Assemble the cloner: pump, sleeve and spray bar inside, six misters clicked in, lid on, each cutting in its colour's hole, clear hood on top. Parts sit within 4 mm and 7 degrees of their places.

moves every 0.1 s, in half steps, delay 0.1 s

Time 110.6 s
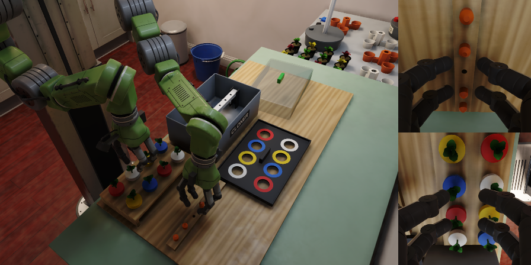C545 R451656378500600500418500558030t518477647i518523647m482523646r482477646e387619412 L490682360488598483582500442025t518520647i518480647m482480647r482520646e463614439

hold
L501498504
hold
hold
L497514503
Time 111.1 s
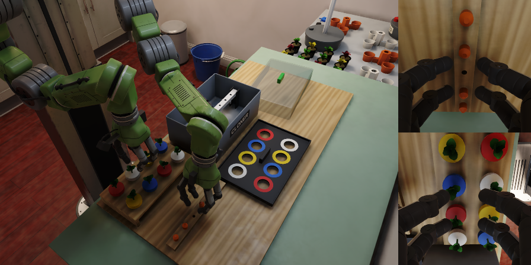C545 R451656378500600500418500558030t518477647i518523647m482523646r482477646e387619412 L491682360488598483582500442025t518520647i518480647m482480647r482520646e463615440

L497528503
L497530503
L499522501
L500514503
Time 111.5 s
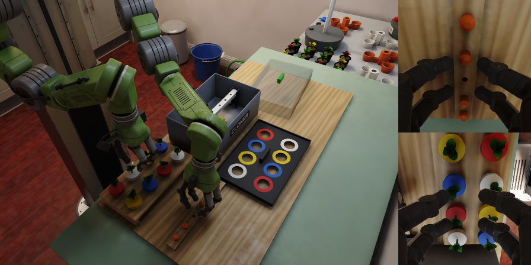C545 R451656378500600500418500558030t518477647i518523647m482523646r482477646e387619412 L490686360488598483582500442025t518520647i518480647m482480647r482520646e463615439

hold
hold
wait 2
L499496501
hold
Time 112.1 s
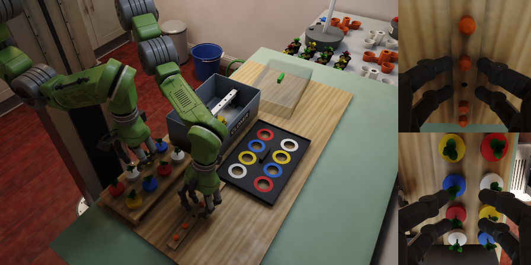C545 R451656378500600500418500558030t518477647i518523647m482523646r482477646e387619412 L490688360488598483582500442025t518520647i518480647m482480647r482520646e463615439

hold
hold
Lt500495500i500506500m500505500r500496500
hold
Lt500495500i500506500m500505500r500496500
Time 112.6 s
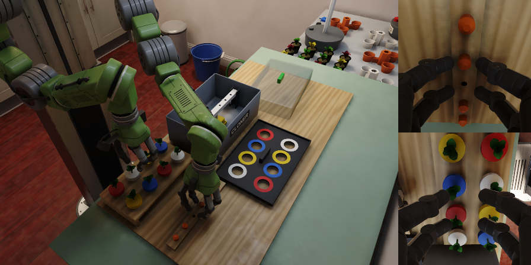C545 R451656378500600500418500558030t518477647i518523647m482523646r482477646e387619412 L490688360488598483582500442019t518517647i518482647m482482647r482519646e463615439

Lt500495500i500506500m500505500r500496500
Lt500495500i500501499m500505500r500496500
Lt500499500m500505500r500496500
Lt500500499m500506500r500495500
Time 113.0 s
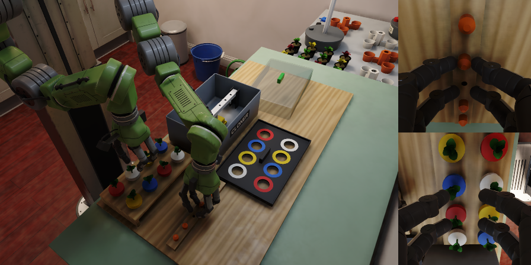C545 R451656378500600500418500558030t518477647i518523647m482523646r482477646e387619412 L490688360488598483582500442014t518513647i518484648m482488647r482514646e463615439

Lm500506500
Lm500506500r500495500
Li500501500r500495500
Lr500495500
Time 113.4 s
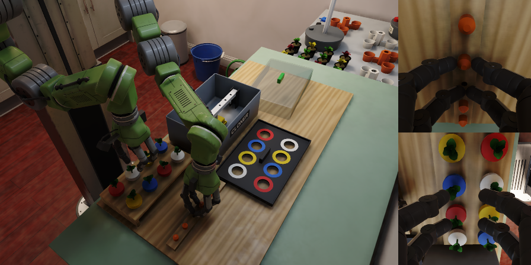C545 R451656378500600500418500558030t518477647i518523647m482523646r482477646e387619412 L490688360488598483582500443014t518514646i518484647m482494647r482509647e463615439

Lt500498500i500503499m500504498r500498499
Lt500495498i500508497m500509495r500494496
Lm500508496
L500482506r500494497
